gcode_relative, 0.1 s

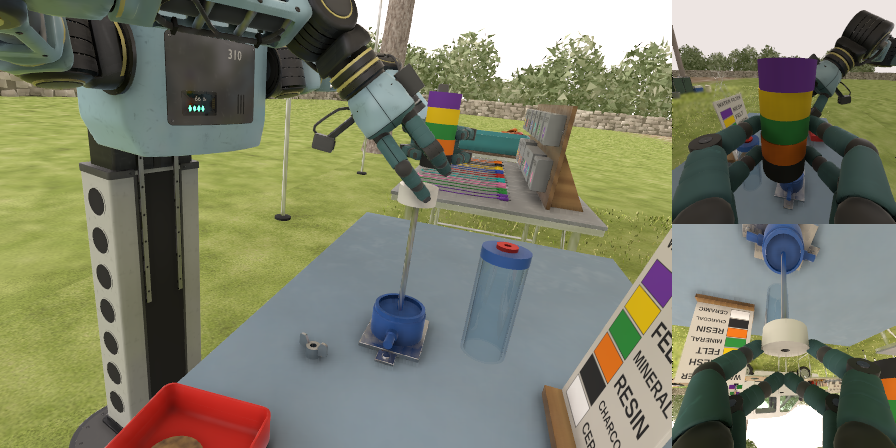R 544 -43 227, 59 34 -73, -50 87 1, 40, tips 19 -27 131, 19 29 131, -19 6 125, -19 -7 125. L 501 99 249, 37 -93 0, -93 -37 0, 40, tips 19 29 131, 19 -28 131, -19 -28 130, -19 28 130. Base. Camera 699 -519 320, -48 81 -32, 84 53 9

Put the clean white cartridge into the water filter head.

T1 G91 G1 X-0.2 Y-0.4 Z-2.2 A0.0 B0.0 C0.0 S25.1
T2 G91 G1 X0.0 Y0.0 Z0.0 A0.0 B0.0 C0.0 S25.5
